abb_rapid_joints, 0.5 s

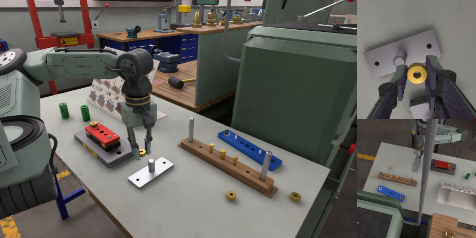R joints -75 107 64 136 -121 -94 -137, 515 5 101, 0 -1 -100, -95 32 0, 23. Torso joints 611. Base. Camera 198 -429 485, 65 60 -47, 68 -73 2
MoveAbsJ [-75.5,107.0,63.7,136.2,-120.9,-94.4,-137.2], vmax, fine, tool0;
g_MoveTo 23.4;
Set_torso [610.6];
Set_base [0.0,0.0,0.0];

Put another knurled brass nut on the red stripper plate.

MoveAbsJ [-95.6,107.7,63.6,130.1,-120.6,-97.2,-151.0], vmax, fine, tool0;
g_MoveTo 0.7;
